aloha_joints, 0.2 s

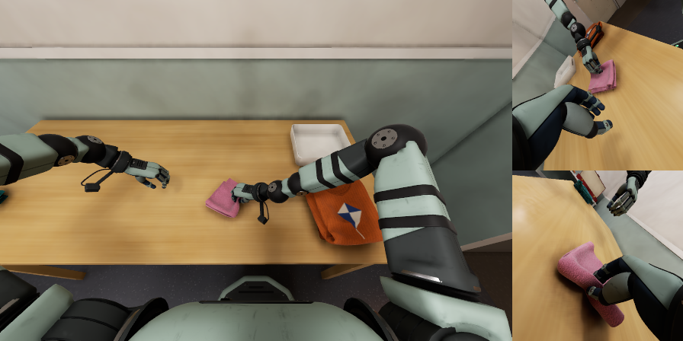R joints 108 12 36 109 -13 17 -75, 442 69 26, 11 26 -96, 38 88 28, 6, tips 11 32 103, 18 51 106, 4 51 105, -11 46 103. L joints 150 49 0 100 9 -50 -112, 442 331 131, 0 1 -100, -18 98 0, 20, tips 12 -23 104, 18 -56 105, 4 -55 105, -11 -56 102. Torso joints 692. Base. Head 0 52. Camera 130 2 618, 61 0 -79, 0 -100 0
[2.624, 0.859, -0.002, 1.752, 0.157, -0.865, -1.953, 0.24, 0.012, -0.023, 0.104, 0.018, -0.056, 0.105, 0.004, -0.055, 0.105, -0.011, -0.056, 0.102, 1.878, 0.213, 0.625, 1.908, -0.229, 0.295, -1.300, 0.07, 0.011, 0.032, 0.103, 0.018, 0.051, 0.106, 0.004, 0.051, 0.105, -0.011, 0.046, 0.103, 0.692, 0.000, 0.000, 0.000, 0.000, 0.908]

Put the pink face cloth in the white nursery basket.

[2.625, 0.859, -0.003, 1.752, 0.157, -0.864, -1.954, 0.23, 0.012, -0.023, 0.104, 0.018, -0.056, 0.105, 0.004, -0.055, 0.105, -0.011, -0.056, 0.102, 1.885, 0.238, 0.626, 1.932, -0.260, 0.309, -1.318, 0.00, 0.015, 0.049, 0.096, 0.017, 0.037, 0.101, 0.004, 0.044, 0.102, -0.010, 0.044, 0.102, 0.692, 0.000, 0.000, 0.000, 0.000, 0.908]
